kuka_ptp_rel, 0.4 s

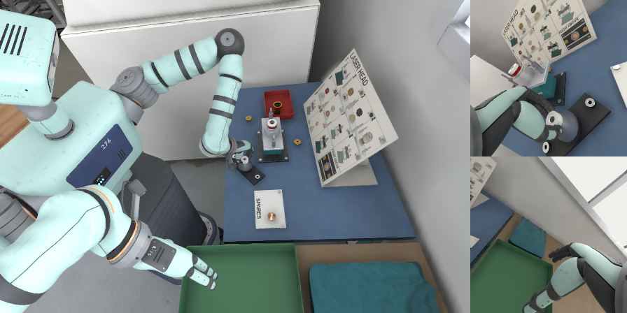R joints 118 71 -77 117 -125 99 -136, 480 -139 351, 0 0 -100, 100 0 0, 81, tips 13 -10 103, 18 89 104, 3 90 105. L joints 102 66 -116 134 -154 108 -55, 390 278 67, 0 0 -100, -43 -90 0, 21, tips 12 -20 104, 18 -55 105, 3 -54 106. Torso joints 224. Base. Camera 636 -160 801, -32 48 -82, 91 41 -11

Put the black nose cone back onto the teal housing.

R: PTP_REL {A1 0.04, A2 0.07, A3 0.03, A4 0.13, A5 0.00, A6 0.04, A7 0.06}
L: PTP_REL {A1 1.64, A2 1.03, A3 0.32, A4 0.95, A5 1.13, A6 0.64, A7 -1.06}
L: GRIP(6.4)
L: SET_thumb({thumb_x 0.0, thumb_y -2.8, thumb_z -0.8})
L: SET_index({index_x 0.1, index_y 1.7, index_z -0.1})
